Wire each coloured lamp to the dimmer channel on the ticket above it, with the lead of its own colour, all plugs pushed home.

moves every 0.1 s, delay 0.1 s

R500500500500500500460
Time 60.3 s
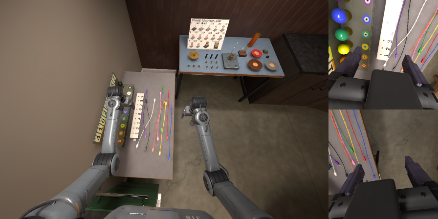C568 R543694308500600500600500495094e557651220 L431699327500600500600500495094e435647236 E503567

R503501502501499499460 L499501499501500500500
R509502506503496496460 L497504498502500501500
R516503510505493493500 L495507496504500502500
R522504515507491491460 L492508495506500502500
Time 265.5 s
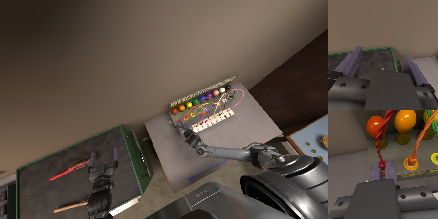C568 R526728314464552577591502541013e607643249 L420664256473540587596518522094e469630125 E475568

hold
hold
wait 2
R504497491497497498500e511492506
R509493480494494496500
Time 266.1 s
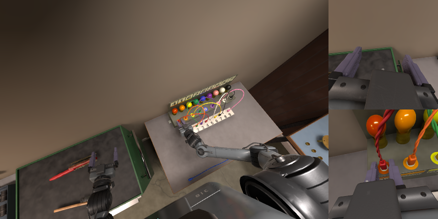C568 R526728314464553577591502541026e607643249 L420664256473540587596518522094e469630125 E475568

R517490471492491494500
R520489463490488493500
R524488461489487493500
R527488462489487492500
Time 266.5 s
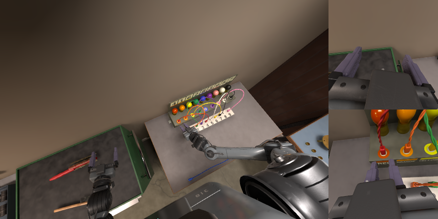C568 R532724301460565565585500553026e620632252 L420664256473540587596518522094e469630125 E475568

R530490464489487492500
R533491467489488492500
R536493471490488491500
R538495474491487490500
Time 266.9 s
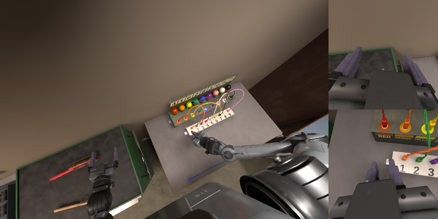C568 R546719285458579544573500568026e634614258 L420664256473540587596518522094e469630125 E475568

R541496476491487490500
R543497478491488489500
R543499481492488489500
R543500483493487489500
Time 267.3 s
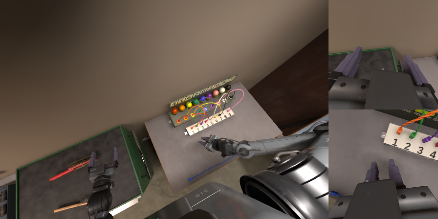C568 R567717273467591523556500583026e641594266 L420664256473540587596518522094e469630125 E475568

R544501484493487488500
R544502486493488487500
R544504488494488487500
R543504489495488488500
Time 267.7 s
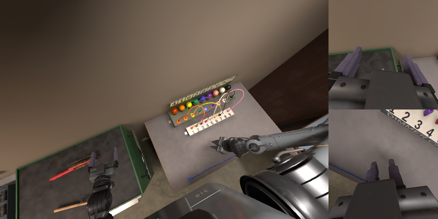C568 R584717267479597509541500591026e641586269 L420664256473540587596518522094e469630125 E475568

R543505490496487487500
R543506491496487486500
R541507492497488487500
R541507493498488487500
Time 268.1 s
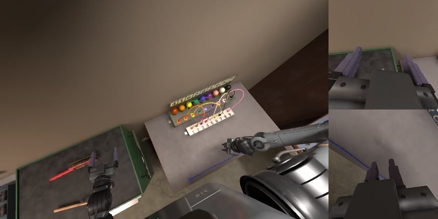C568 R603719262498600500523500597026e642582270 L420664256473540587596518522094e469630125 E475568

R540508492498488486500
R539510494499488486500
R538511495499488486500
R537511495500488486500
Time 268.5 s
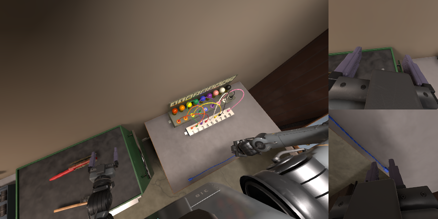C568 R621723259518598499504500600026e642584269 L420664256473540587596518522094e469630125 E475568

R535513495501488486500
R533514496502487486500
R531516497502487486500
R529518497503488486500
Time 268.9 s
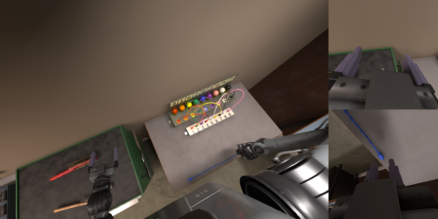C568 R637729257538592506484500599026e641592265 L420664256473540587596518522094e469630125 E475568

R524520498504488487500e493531488
R519522498504488488500e490534488
R510520500504490490500e488532489
R504515499503493493500
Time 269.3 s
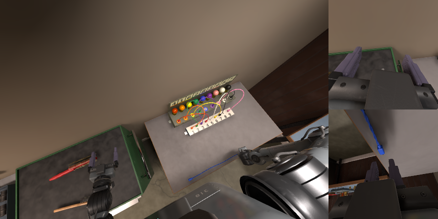C568 R649738256554582519466501594026e638605260 L420664256473540587596518522094e469630125 E475568

R501509501502496496500
hold
R500500500
hold
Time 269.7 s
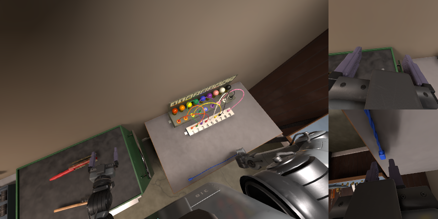C568 R650742256558577525460501591026e635612257 L420664256473540587596518522094e469630125 E475568

R500501500
R500507501
R499514501501501501500
R498514500
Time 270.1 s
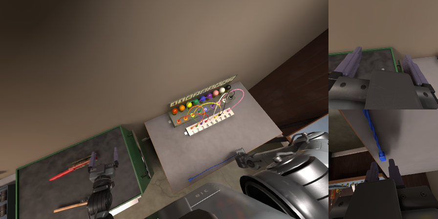C568 R650744256558578525460500592026e635613257 L420664256473540587596518522094e469630125 E475568

R499511499
R500506500
hold
hold
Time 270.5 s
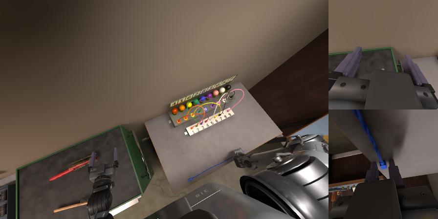C568 R649748256558578525460499592026e632618255 L420664256473540587596518522094e469630125 E475568

R501500500500500500474
hold
hold
R500500500
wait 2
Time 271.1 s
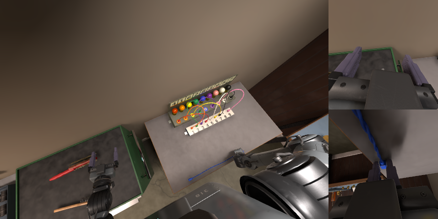C568 R650748256558578525460499592014e632618255 L420664256473540587596518522094e469630125 E475568

hold
hold
R500496500498502503500
R500491501497506506500
R501486505497510509500
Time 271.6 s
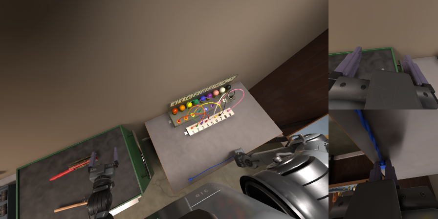C568 R649747256556580522463500593013e633616256 L420664256473540587596518522094e470630125 E475568

R500484508496512511500
R499485511496512512500
R498486513497513513500
R497487515498513514500
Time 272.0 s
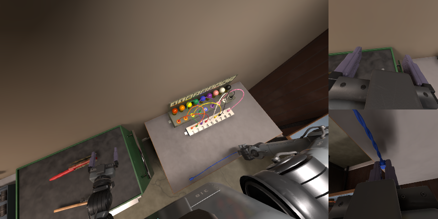C568 R649741260544589509480500598013e639604260 L420664256473540587596518522094e469630125 E475568

R497489517498513514500
R496490518499513513500
R495491520500513513500
R495492521500512513500
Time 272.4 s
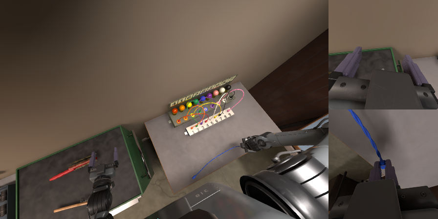C568 R647736267526597500501500600013e641593265 L420664256473540587596518522094e469630125 E475568

R495493522501512513500
R494494522502513514500
R494494523502513513500
R494494523503512513500
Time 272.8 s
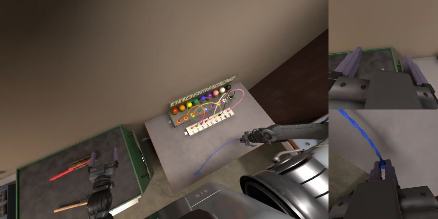C568 R645733277505600499520500598013e641588268 L420664256473540587596518522094e469630125 E475568

R493495524504512513500
R493496524505513512500
R493497525505513512500
R492498525505513512500
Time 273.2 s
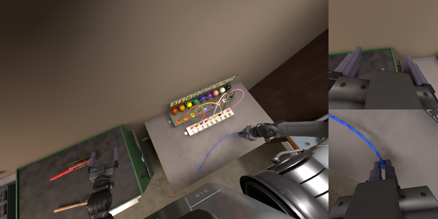C568 R642730288487599506539500592013e641587268 L420664256473540587596518522094e469630125 E475568

R491498527506513512500
R491498527508513511500
R491498528508513511500
R490499528508513511500
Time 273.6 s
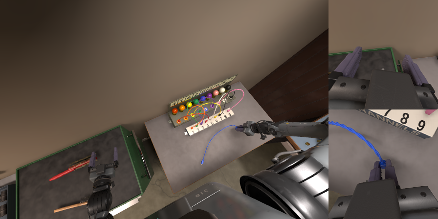C568 R638730300472594520557500582013e641591266 L420664256473540587596518522094e469630125 E475568

R490500528509512510500
R490501528509512510500
R490501529509513509500
R489502529510513508500
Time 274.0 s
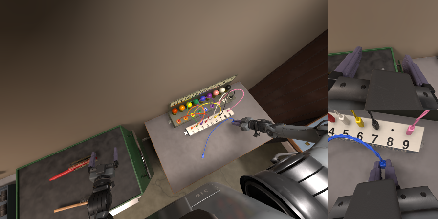C568 R634730313463585538572500570013e640598263 L420664256473540587596518522094e469630125 E475568

R488503529511513508500
R488503528511513508500
R489503527510513507500
R490503523509511505500
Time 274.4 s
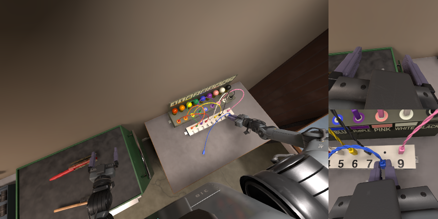C568 R628731326463572558584500554013e637609258 L420664256473540587596518522094e469630125 E475568

R492503518508509504500
R494502513506506503500
R495502509504504502500
hold
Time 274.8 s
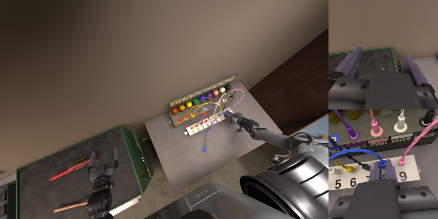C568 R625732333467564570590500543013e632618255 L420664256473540587596518522094e470630125 E475568

R499500501501501500500
hold
R500500499
hold
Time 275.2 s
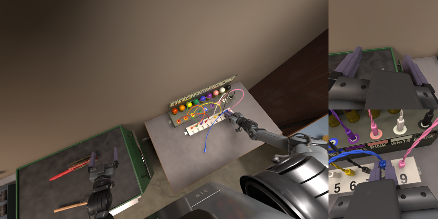C568 R624732334468562571591499542013e631620254 L420664256473540587596518522094e469630125 E475568

hold
R499503500
R498506499
R499506499
R500505500
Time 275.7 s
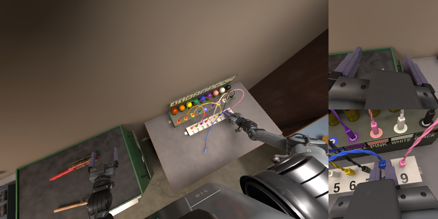C568 R624734334468562571591499542013e630621254 L420664256473540587596518522094e469630125 E475568

R500505500
R499506498499500500500
R499509496497500499500
R498513495
